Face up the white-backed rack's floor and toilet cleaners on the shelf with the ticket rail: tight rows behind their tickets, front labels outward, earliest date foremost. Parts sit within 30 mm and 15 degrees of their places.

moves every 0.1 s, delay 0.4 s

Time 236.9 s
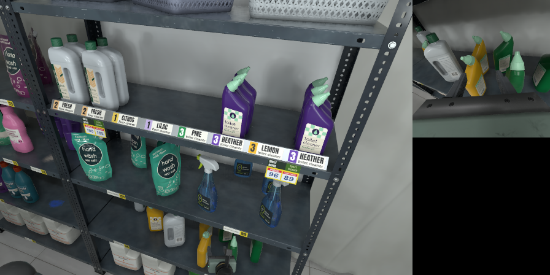C534 R522766423488538592599513508062e461716318

R483502510496515504500
R483502510496515505500
R484502509497514505500
R486501508497513504500
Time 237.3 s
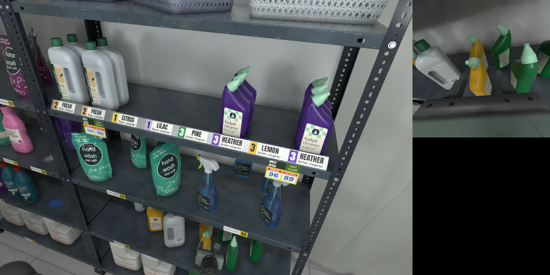C534 R514767427505545589597520485062e459707309

R490501507498510503500
R493501505499507502500
hold
hold
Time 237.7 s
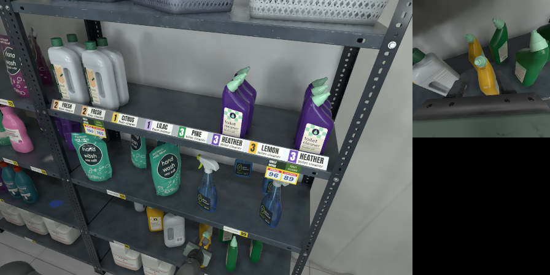C534 R506768431521551583589525462062e460694310

R500500500
hold
hold
B500506500
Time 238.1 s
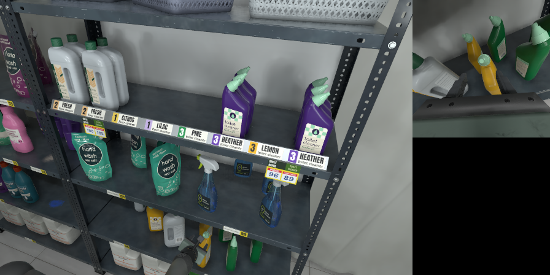C534 R504768432527553580585526454062e461688314

B500518500
B500532500
B500544500
B500553501
B500558501
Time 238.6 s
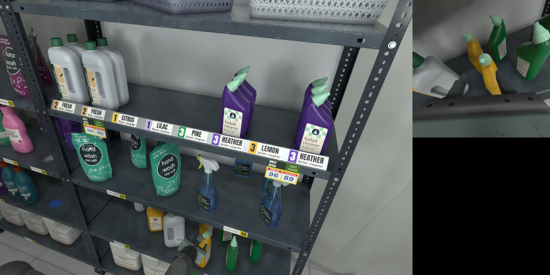C534 R502768433527553580585526454062e461688314

B500560500
B500560500
B500556501
B500549501
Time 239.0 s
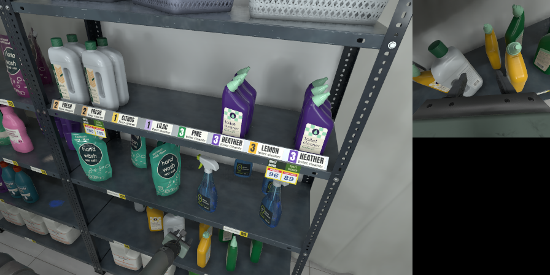C534 R482768440527553581585526454062e443688320

B500540500
B500529500
B500517500
hold
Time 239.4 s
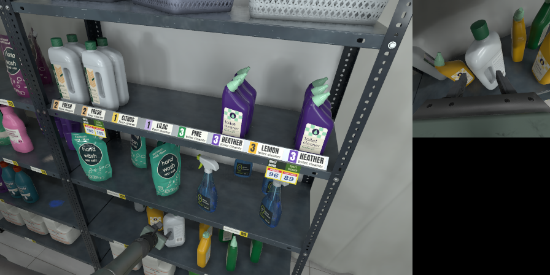C534 R457768449527553581585526455062e418688329

hold
hold
hold
hold
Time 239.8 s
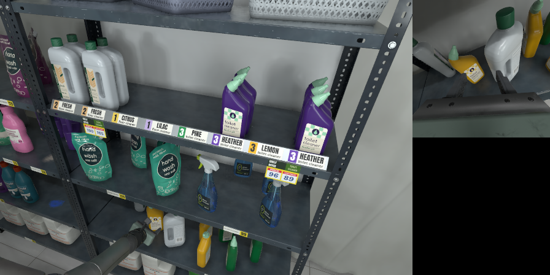C534 R446768453527553580585526454062e405688334

R497500504500503501500
R494501508500507502500
R490502514500512502500
R488502517500516503500
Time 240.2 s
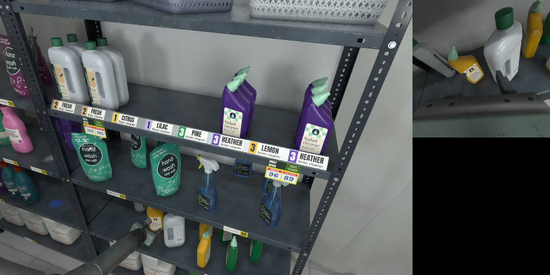C534 R447768452527553581585526455062e405688333

R486502519501517503500
R485503519502518503500
R485503519502518502500
R485503519502518502500e506512531
